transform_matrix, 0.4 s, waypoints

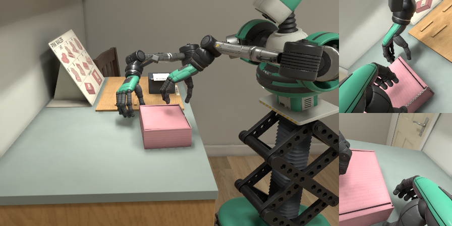R 641 -52 896, -17 33 -93, 72 69 11, 61, tips 15 9 125, 20 84 125, 4 85 125, -13 86 122, -28 87 109. L 509 21 954, 4 -1 -100, -95 32 -4, 52, tips 15 -14 124, 22 -80 126, 4 -80 125, -13 -80 122, -28 -83 109. Base. Camera 882 1095 1347, -28 -89 -36, -95 30 1
right matrix: -0.672 0.719 -0.174 0.641 0.647 0.686 0.333 -0.052 0.359 0.111 -0.927 0.896; gripper: 0.061; thumb: 0.015 0.009 0.125; index: 0.020 0.084 0.125; middle: 0.004 0.085 0.125; ring: -0.013 0.086 0.122; little: -0.028 0.087 0.109
left matrix: -0.315 -0.948 0.036 0.509 -0.949 0.315 -0.011 0.021 -0.001 -0.037 -0.999 0.954; gripper: 0.052; thumb: 0.015 -0.014 0.124; index: 0.022 -0.080 0.126; middle: 0.004 -0.080 0.125; ring: -0.013 -0.080 0.122; little: -0.028 -0.083 0.109
base: 0.000 0.000 0.000

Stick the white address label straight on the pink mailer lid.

right matrix: -0.684 0.712 -0.163 0.641 0.645 0.693 0.321 -0.062 0.341 0.114 -0.933 0.901; index: 0.021 0.084 0.125; ring: -0.013 0.085 0.122; little: -0.027 0.087 0.109
left matrix: -0.396 -0.916 0.065 0.505 -0.918 0.395 -0.038 0.017 0.009 -0.075 -0.997 0.959; gripper: 0.043; thumb: 0.015 -0.020 0.124; index: 0.021 -0.074 0.125; middle: 0.004 -0.075 0.125; ring: -0.013 -0.074 0.122; little: -0.028 -0.077 0.109
